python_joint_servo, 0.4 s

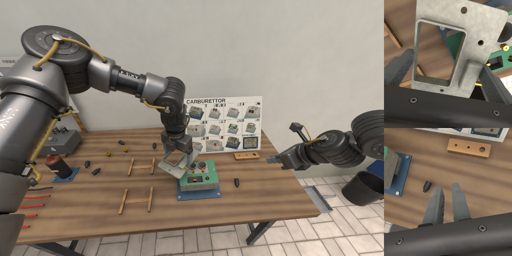R joints 110 56 -114 128 -48 -15 -59, 520 -250 1036, 46 34 -82, 59 -81 0, 14. L joints 114 12 -121 102 -61 17 -26, 513 113 1007, 0 0 -100, -41 -91 0, 99. Torso joints 769. Base. Camera 135 10 1476, 77 9 -63, 12 -99 0
right.servo_j([1.915, 0.970, -1.990, 2.233, -0.835, -0.267, -1.027])
right.gripper.move(0.014)
left.servo_j([1.981, 0.207, -2.105, 1.785, -1.059, 0.301, -0.450])
left.gripper.move(0.099)
torso.move(0.769)
base.move(0.000, 0.000, 0.000)

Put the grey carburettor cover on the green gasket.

right.servo_j([1.918, 0.972, -1.990, 2.234, -0.836, -0.265, -1.027])
left.servo_j([2.004, 0.099, -2.122, 1.753, -1.004, 0.338, -0.828])
left.gripper.move(0.089)
torso.move(0.768)
